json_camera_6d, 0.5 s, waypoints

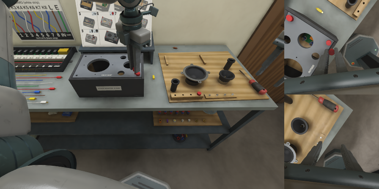R 504 -67 503, 0 64 77, 44 69 -58, 62. L -31 -112 532, 1 64 77, 67 56 -48, 18. Base. Camera 1323, 0 -64 -77
{"right": {"position": [0.504, -0.067, 0.503], "rotation": [0.900, -0.335, 0.279, 0.436, 0.689, -0.579], "gripper": 0.062}, "left": {"position": [-0.031, -0.112, 0.532], "rotation": [0.739, -0.522, 0.426, 0.674, 0.563, -0.479], "gripper": 0.018}, "base": [0.000, 0.000, 0.000]}

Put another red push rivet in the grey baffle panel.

{"right": {"position": [0.503, -0.067, 0.502], "rotation": [0.900, -0.335, 0.279, 0.436, 0.689, -0.579], "gripper": 0.062}, "left": {"position": [-0.245, -0.134, 0.530], "rotation": [0.710, -0.541, 0.451, 0.704, 0.543, -0.457], "gripper": 0.000}, "base": [0.000, 0.000, 0.000]}
